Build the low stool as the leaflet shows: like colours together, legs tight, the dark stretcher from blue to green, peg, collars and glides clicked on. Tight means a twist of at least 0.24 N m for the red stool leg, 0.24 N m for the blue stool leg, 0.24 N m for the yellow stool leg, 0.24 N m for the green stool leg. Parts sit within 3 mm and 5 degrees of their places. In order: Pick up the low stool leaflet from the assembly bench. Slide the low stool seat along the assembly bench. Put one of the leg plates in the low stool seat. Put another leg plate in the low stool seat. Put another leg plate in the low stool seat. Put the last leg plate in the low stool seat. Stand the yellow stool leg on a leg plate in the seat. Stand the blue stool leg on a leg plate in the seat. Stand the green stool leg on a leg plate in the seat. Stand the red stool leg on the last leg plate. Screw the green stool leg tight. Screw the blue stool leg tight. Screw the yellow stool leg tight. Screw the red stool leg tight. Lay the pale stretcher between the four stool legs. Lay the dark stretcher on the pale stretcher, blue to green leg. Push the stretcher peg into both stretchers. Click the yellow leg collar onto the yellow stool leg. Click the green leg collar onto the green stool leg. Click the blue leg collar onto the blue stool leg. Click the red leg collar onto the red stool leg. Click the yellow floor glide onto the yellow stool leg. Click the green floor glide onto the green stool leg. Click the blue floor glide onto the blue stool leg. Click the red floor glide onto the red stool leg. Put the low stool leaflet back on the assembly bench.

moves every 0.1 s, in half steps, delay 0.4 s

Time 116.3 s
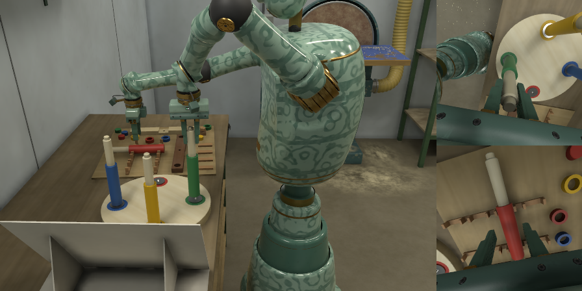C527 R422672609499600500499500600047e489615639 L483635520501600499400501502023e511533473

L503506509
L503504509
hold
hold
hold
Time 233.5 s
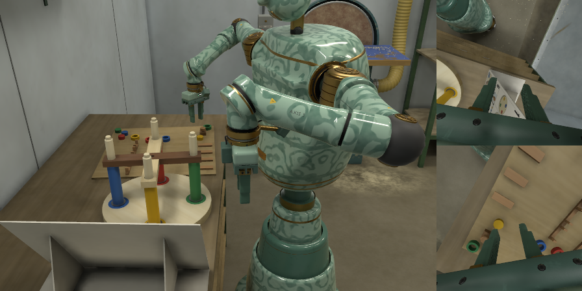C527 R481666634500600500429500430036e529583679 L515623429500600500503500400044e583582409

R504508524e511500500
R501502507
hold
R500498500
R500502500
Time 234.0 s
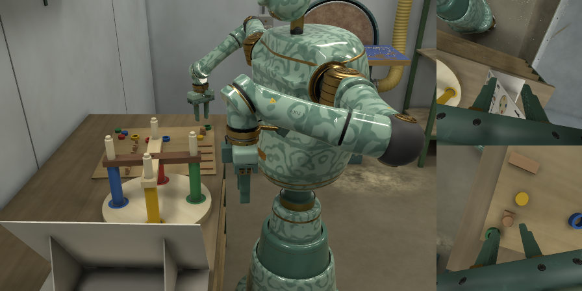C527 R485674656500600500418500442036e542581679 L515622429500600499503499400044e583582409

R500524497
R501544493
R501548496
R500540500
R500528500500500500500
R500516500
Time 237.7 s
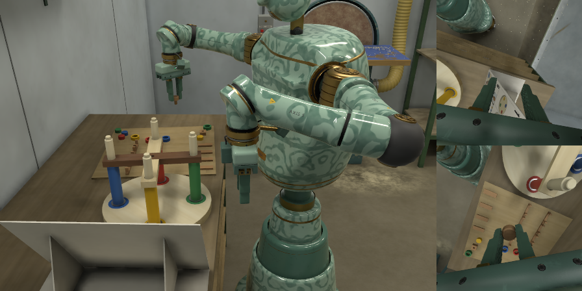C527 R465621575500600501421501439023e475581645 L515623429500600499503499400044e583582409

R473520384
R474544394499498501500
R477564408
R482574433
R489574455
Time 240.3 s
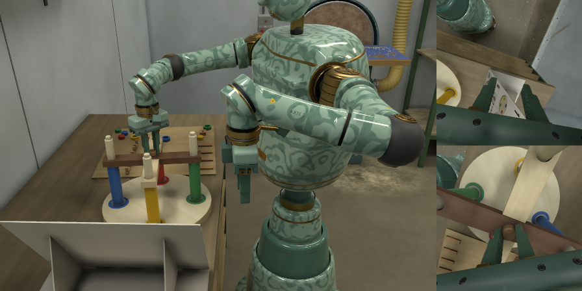C527 R452645519500600500423500437023e463597591 L515622429500600499503499400044e583583409

R500494500
R500492500
hold
hold
R500498500
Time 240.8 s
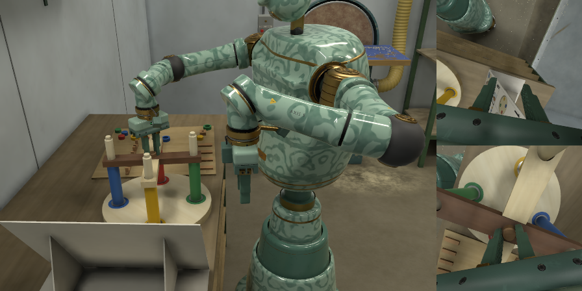C527 R452646519500600500423500437023e463598591 L515623429500600499503499400044e583583409

R500502500500500500513
hold
hold
hold
R501496501
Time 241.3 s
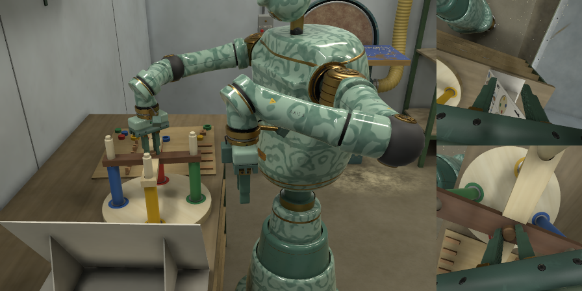C527 R452646519500600500423500437024e463598591 L515622429500600499503499400044e583583409

R501476501
R500452503
R496434518500504500500
R490426538500508500500
R480424565500512500500
R472432589500518500500
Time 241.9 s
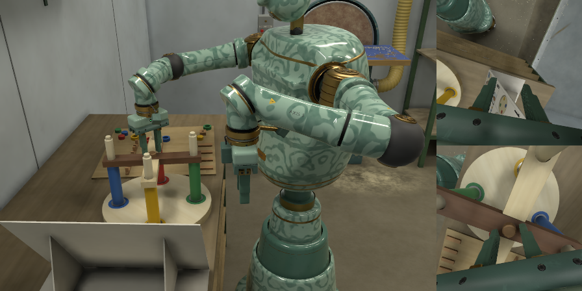C527 R452642519500600500423500437036e463596591 L515623429500600499503499400044e583583409

R468454607501520499500
R464478617501518499514
R461494623501518499500
R461500628501520499500e525512599
R461512625501520499500
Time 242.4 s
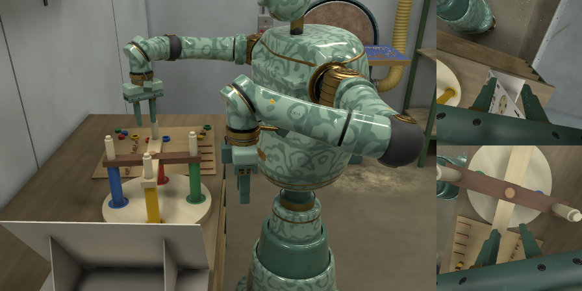C527 R447624536499600500416499446036e462583603 L515623429500600500503500400044e583583409

R462530621500518500500
R464550614500518500500
R466564606503520500500
R466574606503520500500
R469574603500518500500
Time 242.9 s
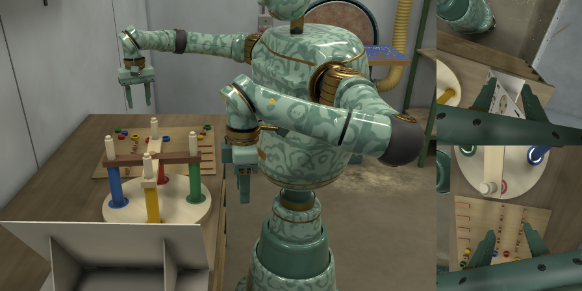C527 R437623565500600500408500460050e467583630 L515622429500600500503500400044e583582409

R469574603501518501500
R468574604501520501500
R466574603501520501500
R466574603500518503500
R468574602500518503500
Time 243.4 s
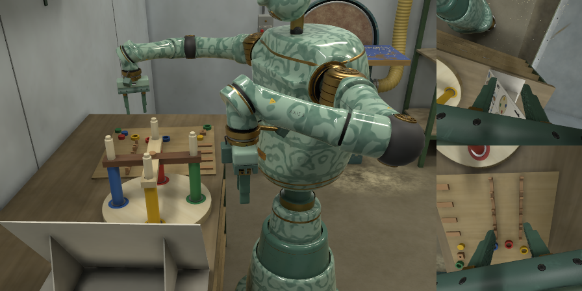C527 R427643598501600500402501479050e477592647 L515622429500600500503500400044e583582409

R468574604501520501500
R468574602501520501500
R469570594500518503500
R474554573500514503500
R481536549501508501500
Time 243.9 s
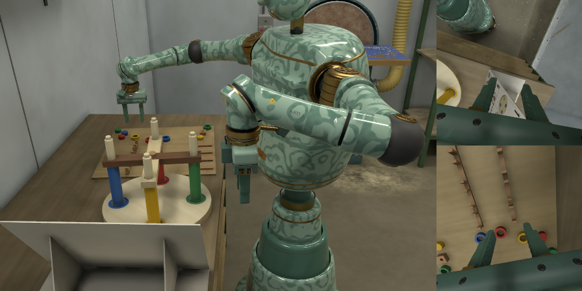C527 R418664626501600500400501497050e484599654 L515622429500600499503499400044e583582409

R491518523501504501500
R497504506
hold
hold
hold
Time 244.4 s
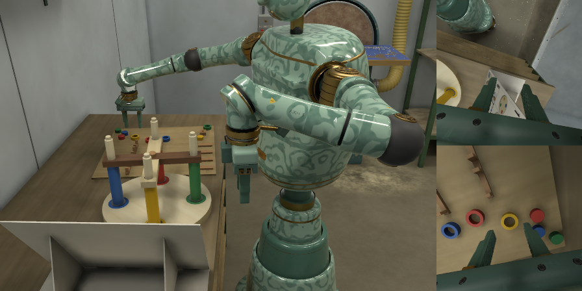C527 R411678646501600500400501510050e481606649 L515622429500600499503499400044e583582409

hold
R501522499
R503546497499500501500
R501550496
R500540497
R501528501
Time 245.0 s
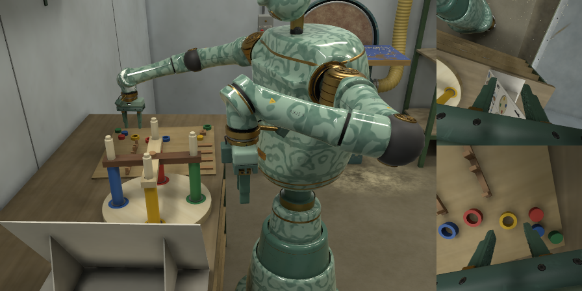C527 R411679647500600500400500510050e481606649 L515622429500600499503499400044e583582409

R501516501
R500508500
R500504500501500501460
R500500500501500501460
R500498500500500500460
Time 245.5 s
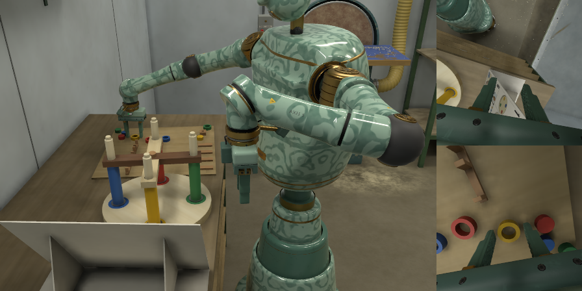C527 R411690646500600499400500510050e480611644 L515623429500600499503499400044e583582409

hold
R501498499
R503486500
R501472501
R500460500
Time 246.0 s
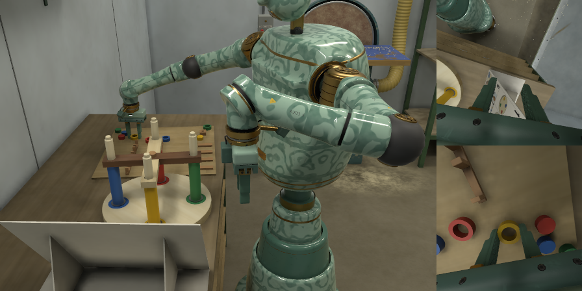C527 R411691646500600500400500510035e480612644 L515622429500600499503499400044e583582409

R501454496
R506452480500494500500
R512450458499486499500e510472524
R520450429499478499500e507472521
R528448403499470499500
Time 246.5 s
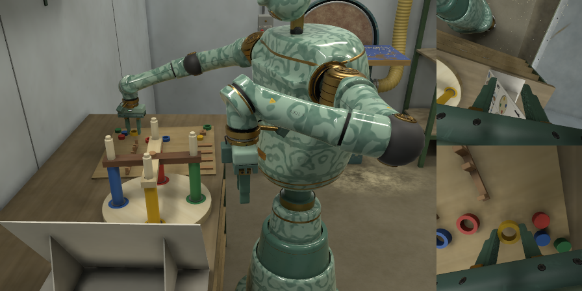C527 R411684646499600500400499510035e481609647 L515622429500600499503499400044e583582409

R531448389500466497500
R532448382500464497500
R534450383499464499500
R534450380499462499500
R532450382499462499500
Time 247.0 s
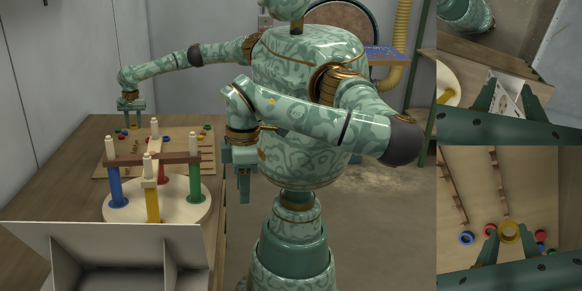C527 R416670628499600500400499490035e483603653 L515622429500600499503499400044e583583409

R531450380499462499500
R531450380499464499500
R532450382500464500500
R532450384500464500500
R534450383499462499500
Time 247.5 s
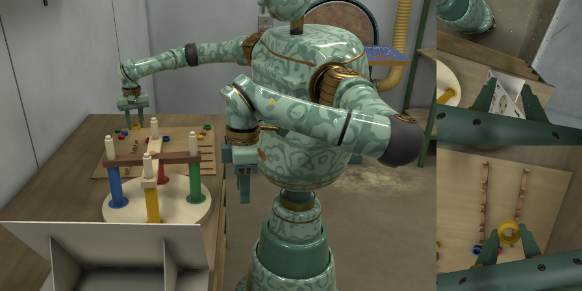C527 R425657596499600500410499457035e479600648 L515622429500600499503499400044e583583409

R532450384499464499500
R531450383500464500500
R531448383500464500500
R532450384500464500500
R532450384500464500500
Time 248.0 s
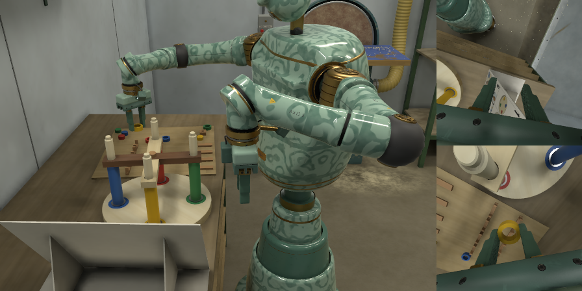C527 R433643564500600499430500428035e468597630 L515622429500600499503499400044e583583409

R534448383499464501500
R532452384497464500500
R532458382497464500500
R532470382499464501500
R531482383499464501500
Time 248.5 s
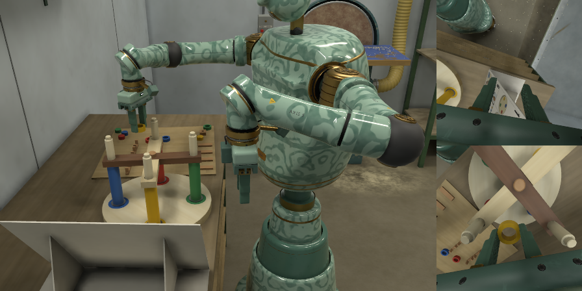C527 R442629531500600501459501409035e462589603 L515623429500600499503499400044e583583409

R529498393499468501500
R525510408497474503500
R516516442497484503500
R507516473499492501500
R500510492
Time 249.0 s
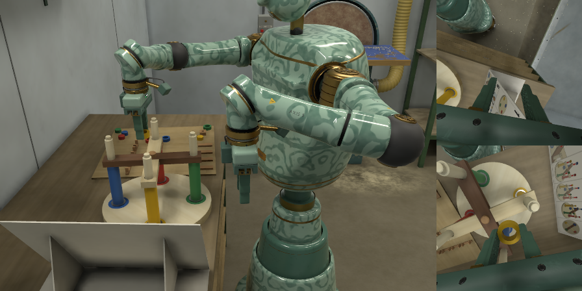C527 R450621502501600501489501401035e468582570 L515623429500600499503499400044e583583409

hold
hold
R500500503
hold
hold
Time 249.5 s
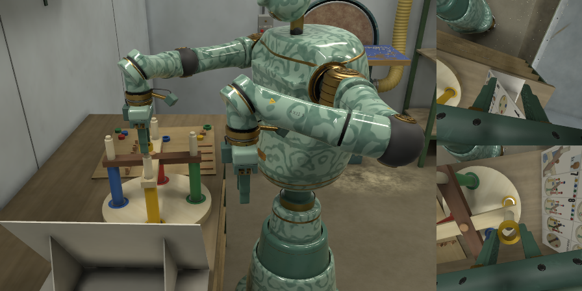C527 R454624488500600500504500400035e477583555 L515623429500600499503499400044e583583409

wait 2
R500506500
R500514500
R500518500
R499518501
R501518501
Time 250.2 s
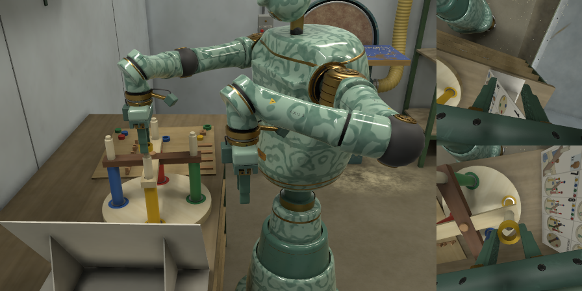C527 R454624488500600500503500400035e477584555 L515623429500600499503499400044e583583409

R501516501
R500514500
R500514500
hold
hold
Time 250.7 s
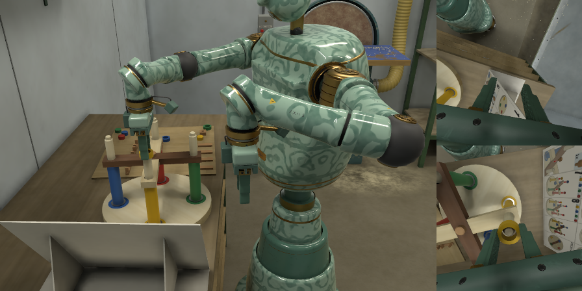C527 R454629488500600500503500400035e476587556 L515623429500600499503499400044e583583409

hold
hold
R499516501
R499536501
R500548500
R500550500
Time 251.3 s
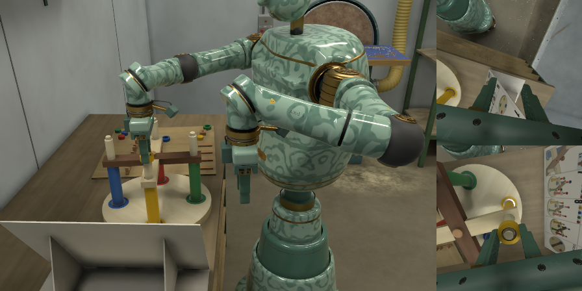C527 R454632488500600500503500400035e476588556 L515623429500600499503499400044e583583409

R499540501
R500528500
R500522500
R500518500
R499520501
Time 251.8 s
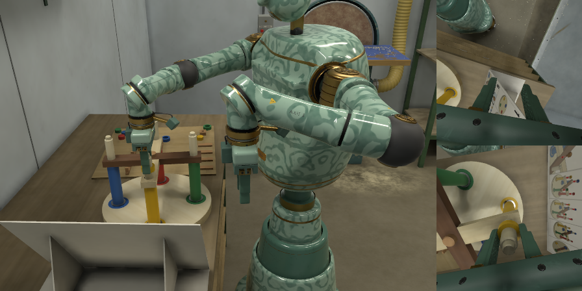C527 R454641488500600500503500400035e477594556 L515623429500600499503499400044e583583409

R499526501
hold
R499524501
hold
hold
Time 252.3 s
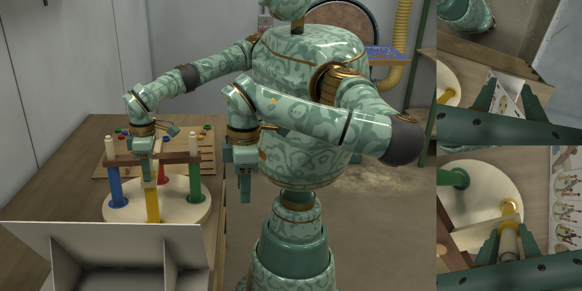C527 R454645488500600500503500400035e477597556 L516622429500600499503499400044e583582409

R499508501
R499494501
R500492500
hold
hold
hold
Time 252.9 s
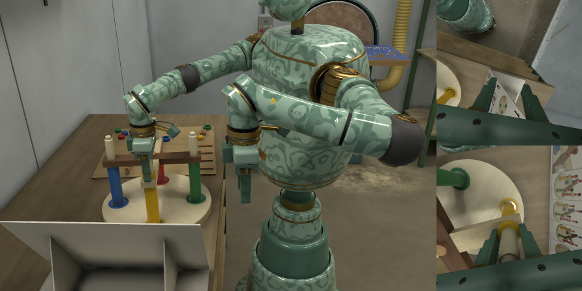C527 R454646488500600500503500400035e477597556 L516623429500600499503499400044e583583409

R500494500
R500496500500500500515
R500498500
hold
R501500501
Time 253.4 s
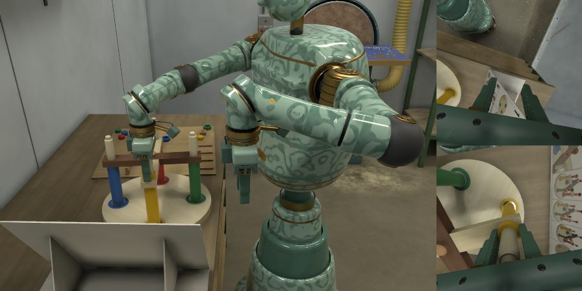C527 R454646488500600500503500400035e477597556 L515622429500600499503499400044e583583409

R501496501
R501476501
R501450501
R500418500
R501400504
R505420523499506499500
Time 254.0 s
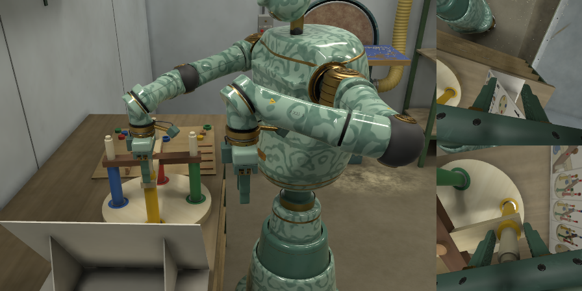C527 R454645488500600500503500400050e477597556 L515623429500600499503499400044e583583409

R507454547499516499500
R506478578500528500500
R512490606501536499500
R516498625501540499500
R517500629501544499500
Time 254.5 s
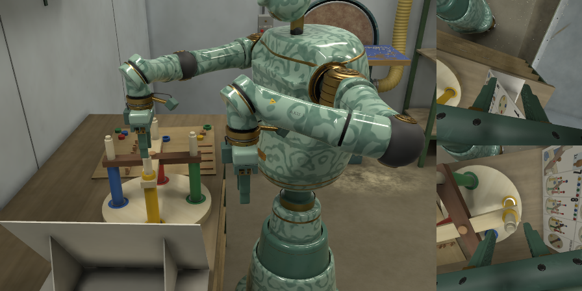C527 R454626489500600499501499400050e475586558 L515623429500600500503500400044e583583409

R517500629503544497500
R516502630501544496500
R516504627501544496500
R517508629503544497500
R517518626503544497500
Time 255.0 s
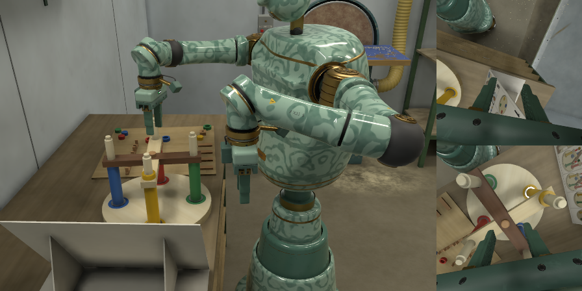C527 R457622514498600499473498404050e463583589 L515623429500600500503500400044e583583409

R517530623503544497500
R516538622501544499500
R516542622501544499500
R514546623501544499500
R516546622501544499500
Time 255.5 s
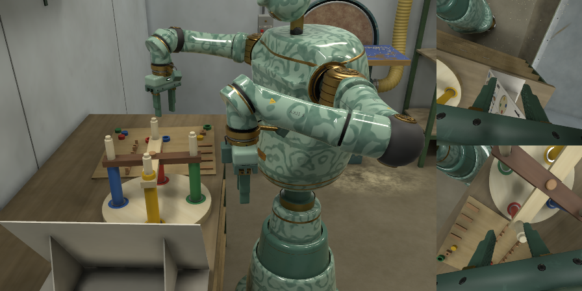C527 R461624552499600499433498426050e465580624 L515622429500600500503500400044e583583409

R516546622501544499500
R516544619501544499500
R516544619501544499500
R516542619501544499500
R514542620501544499500
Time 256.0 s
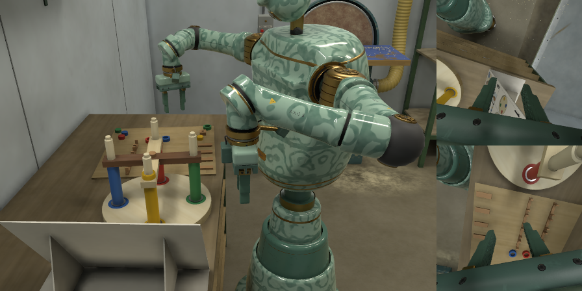C527 R465635585499600499409498460050e484585656 L515623429500600500503500400044e583583409

R514542620503542500500
R514542620501542501500
R514542618500544500500e589490519
R514542618500544500500e575496511
R516542619503542500500e562494506
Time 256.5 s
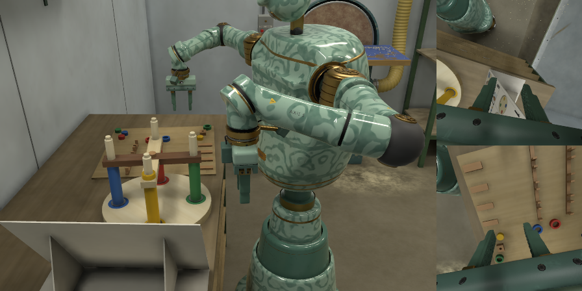C527 R469647618500600500400500501050e513586675 L515622429500600500503500400044e583583409

R514542618503542500500e551498503
R513542619501544501500e537504500
R514542618501544501500e528504500
R513540616500542500500e514506500
R514540615500542500500e503508500
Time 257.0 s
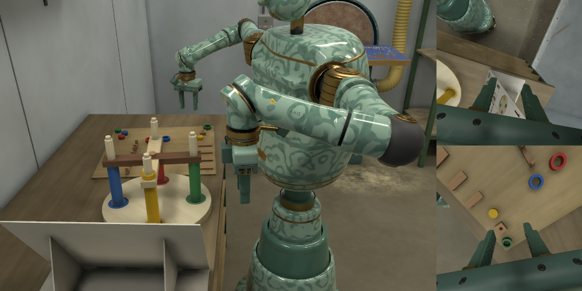C527 R473660651500600500409500540050e536583679 L515622429500600500503500400044e583582409

R512538603501538501500e494508500
R508528579501528501500e492510500
R504516550503518500500
R500506523
hold
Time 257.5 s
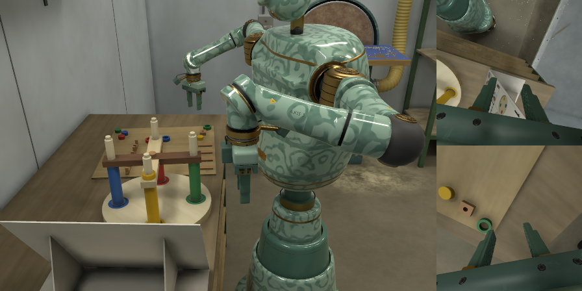C527 R476670680500600500430500571050e542585680 L515622429500600500503499400044e583583409

R499500499500500500500
hold
hold
hold
hold
